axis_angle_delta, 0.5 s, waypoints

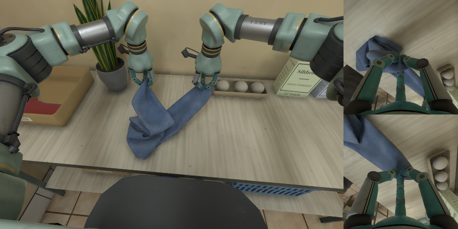R 599 -78 1036, 12 -2 -99, 56 -83 8, 2, tips 0 -12 146, 8 2 147, -6 2 147. L 599 158 1035, 13 0 -99, 99 0 13, 2, tips 0 6 147, 6 -6 147, -11 -7 144. Base. Head 5 50. Camera 105 7 1437, 64 5 -77, 9 -100 0

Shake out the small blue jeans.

right position: -1.8 0.5 9.4; rotation: 0.19 -0.98 -0.02 3.9; gripper: 3.9; thumb: 0.0 2.8 -1.9; index: -3.7 -1.8 -3.4; middle: 3.6 -2.0 -3.5
left position: -1.8 0.0 9.4; rotation: 0.08 -1.00 0.00 3.9; gripper: 3.6; thumb: 0.0 -3.0 -2.2; index: -3.5 2.2 -3.4; middle: 2.9 1.7 -2.4
base: 0.0 0.0 0.0
